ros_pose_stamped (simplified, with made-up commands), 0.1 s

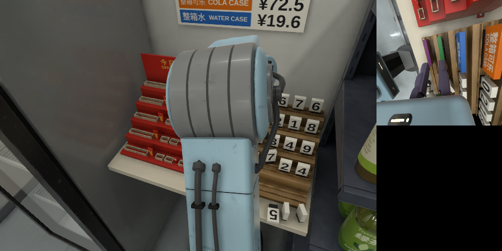R 560 175 183, -1 33 -94, 100 4 0, 20. Base. Camera 77 21 678, 63 36 -69, 41 -91 -11
pose: {position: {x: 0.5601, y: 0.1754, z: 0.1830}, orientation: {x: -0.685, y: -0.709, z: -0.117, w: 0.119}}
gripper: {position: 0.0197}
base: {forward: 0.0000, left: 0.0000, turn_left: 0.000}

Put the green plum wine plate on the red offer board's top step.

pose: {position: {x: 0.5701, y: 0.1729, z: 0.1580}, orientation: {x: -0.693, y: -0.700, z: -0.123, w: 0.118}}
